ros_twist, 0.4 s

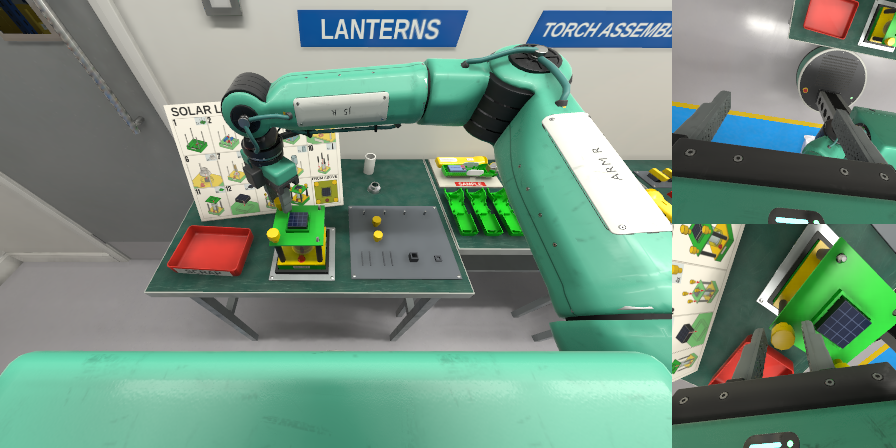R 477 128 150, 1 -1 -100, -68 -73 0, 38. L 306 467 565, 0 0 -100, 0 -100 0, 110. Base. Head 0 52. Camera 129 2 515, 62 0 -79, 0 -100 0

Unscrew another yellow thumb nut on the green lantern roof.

right_twist: {linear: {x: 0.000, y: 0.000, z: 0.000}, angular: {x: 0.01, y: 0.00, z: -2.24}}
right_gripper: {position: 0.038}
left_twist: {linear: {x: 0.000, y: 0.000, z: 0.000}, angular: {x: 0.00, y: 0.00, z: 0.00}}
left_gripper: {position: 0.110}
cmd_vel: {linear: {x: 0.000, y: 0.000}, angular: {z: 0.000}}
head: {pan: 0.00, tilt: 0.00}
